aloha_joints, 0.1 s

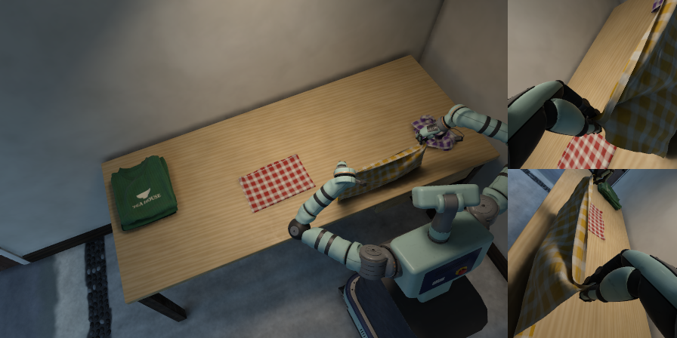R joints 97 96 -64 112 143 -74 -5, 487 -251 1024, 3 -1 -100, 44 90 0, 0, tips 13 36 105, 18 41 105, 4 38 105. L joints 72 51 -16 126 117 -135 93, 487 145 1024, 5 -2 -100, -91 42 -5, 0, tips 7 -37 104, 18 -38 104, 2 -42 107. Torso joints 151. Base. Camera -117 658 2394, 50 -12 -86, -38 -92 -9
[1.265, 0.896, -0.273, 2.195, 2.040, -2.360, 1.616, 0.00, 0.007, -0.037, 0.104, 0.018, -0.038, 0.104, 0.002, -0.042, 0.107, 1.692, 1.675, -1.115, 1.948, 2.504, -1.295, -0.089, 0.00, 0.013, 0.036, 0.105, 0.018, 0.041, 0.105, 0.004, 0.038, 0.105, 0.151, 0.000, 0.000, 0.000]

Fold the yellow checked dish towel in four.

[1.259, 0.899, -0.270, 2.204, 2.042, -2.356, 1.616, 0.00, 0.017, -0.068, 0.087, 0.014, -0.019, 0.093, 0.004, -0.027, 0.098, 1.687, 1.680, -1.115, 1.958, 2.498, -1.288, -0.090, 0.00, 0.017, 0.070, 0.087, 0.014, 0.019, 0.093, 0.005, 0.028, 0.099, 0.151, 0.000, 0.000, 0.000]
